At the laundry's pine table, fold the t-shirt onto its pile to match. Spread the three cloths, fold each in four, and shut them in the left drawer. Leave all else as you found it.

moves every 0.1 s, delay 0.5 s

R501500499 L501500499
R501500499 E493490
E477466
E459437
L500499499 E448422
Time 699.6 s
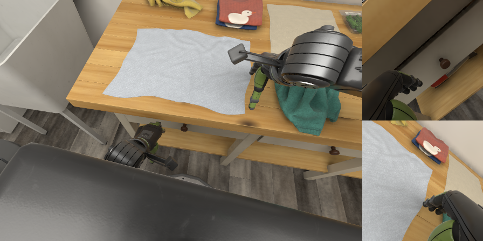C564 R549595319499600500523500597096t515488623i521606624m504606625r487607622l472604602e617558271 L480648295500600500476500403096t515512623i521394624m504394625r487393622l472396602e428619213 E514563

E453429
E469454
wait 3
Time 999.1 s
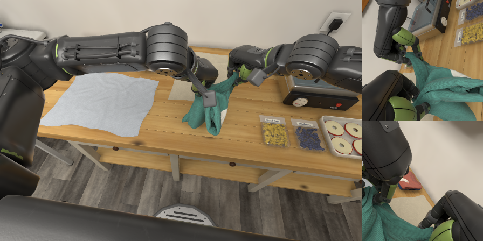C557 R539593345487596523454473585002t513525623i519539621m506545563r490543556l478542551e620552267 L513594331488598519417500445000t519447621i515431625m507455563r490457556l478459551e422558314 E508556

R519500487500513500500e504499493 L516501501501513500500
R519500487500512499500e503500494 L516500501501513501500
R517500487499511499500e503501494 L515501501501511501500
R514500489499509500500e502501496 L513501501501510500500
R510500492500507500500 L509501500500507500500
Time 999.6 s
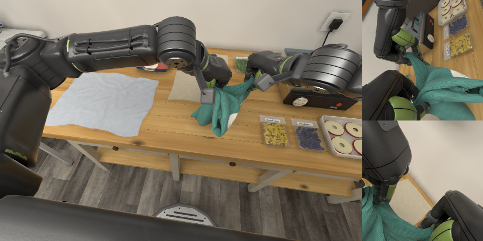C557 R549593340492596525473473593001t513526623i519539621m506545563r490543556l478542551e624553261 L521594332492597522406501465000t519447621i515431625m507455563r490457556l478459551e426559315 E508556

R507500494500505499500 L505500500500505500500
hold
L499501499
hold
hold
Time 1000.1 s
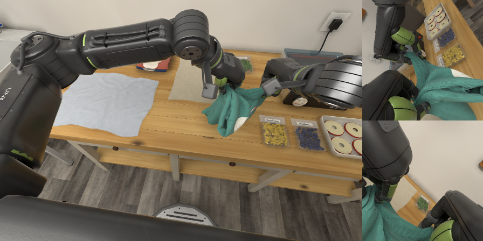C557 R559593334498597526494474596001t512526623i519539621m506545563r490543556l478542551e627552255 L530594333497597525401500486000t520447621i515431625m507455563r490457556l478459551e431559316 E508556

hold
hold
hold
hold
hold
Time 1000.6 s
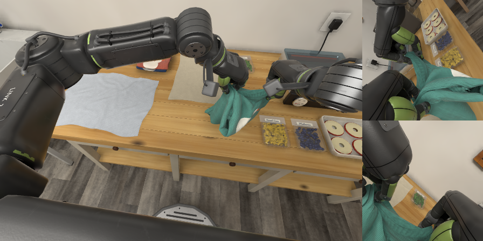C557 R561593333500597526498474597001t512526623i519539621m506545563r490543556l478542551e627553254 L532594334498597525400500491000t520447621i515431625m507455563r490457556l478459551e433559316 E508556

hold
hold
hold
hold
hold
hold
hold
hold
Ri507470475
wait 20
R499503498 L498504499
R499508498 L498508499
R498514499 L497514499
R496517500 L496518499
R494521500 L493522499
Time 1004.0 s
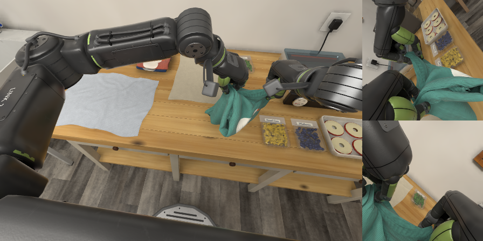C557 R561593333500597526498474597001t512526623i519539621m506545563r490543556l478542551e627553254 L532594334498597525400500490000t520447621i515431625m507455563r490457556l478459551e433559316 E508556

R493521500 L491521500
R491518500 L490519500
R489514501 L489515501
R487511502 L486511502
R484509502e490505519 L483509502
